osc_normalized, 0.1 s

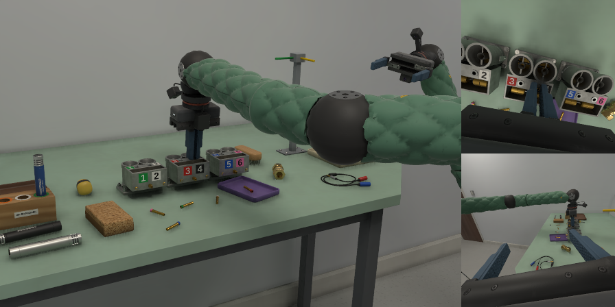R 496 -425 262, 50 86 -7, 86 -49 15, 110. L 971 -130 82, 7 -8 -99, -74 -67 0, 7. Camera 628 1153 497, 18 -94 -30, -98 -20 2

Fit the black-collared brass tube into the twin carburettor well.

[0.001, 0.001, 0.000, 0.000, 0.000, 0.000, -1.00, 0.000, -0.001, -0.002, 0.000, 0.000, 0.000, 0.89]
